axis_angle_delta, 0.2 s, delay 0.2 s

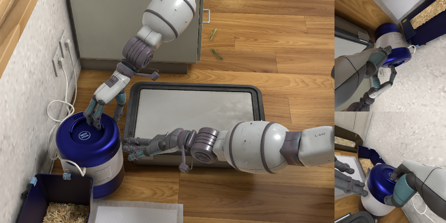R 840 -585 250, 26 7 -96, 97 -5 26, 53, tips 20 21 153, 28 94 155, 6 95 153. L 840 -460 317, 49 -76 42, -2 47 88, 35, tips 72 -128 91, 38 -177 119, 6 -191 125. Camera 1369 351 1396, -45 -53 -72, -76 65 -1

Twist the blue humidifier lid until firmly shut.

right position: -0.2 0.3 -0.4; rotation: 0.41 0.11 -0.91 3.0; gripper: 3.7; thumb: -0.4 4.2 -1.3; index: 0.1 -3.0 -0.9; middle: 0.0 -1.4 -0.2
left position: 0.4 -0.2 -0.1; rotation: 0.60 0.71 -0.35 0.1; gripper: 3.5; thumb: 0.0 0.0 0.0; index: 0.0 0.0 0.0; middle: 0.0 -0.2 -0.3
